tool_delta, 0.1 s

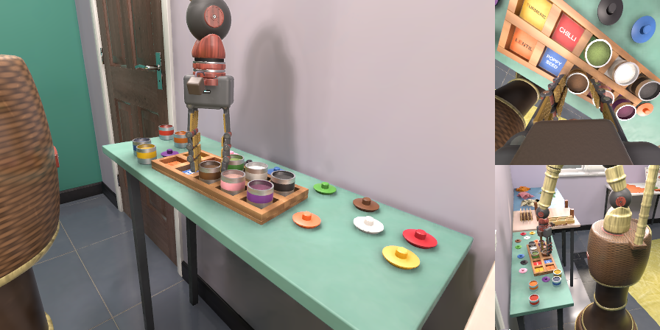R -74 214 588, 0 100 0, 99 0 -13, 49. Camera 275, 1 35 94, 100 -4 0

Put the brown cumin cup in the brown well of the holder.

R500500500500500500510
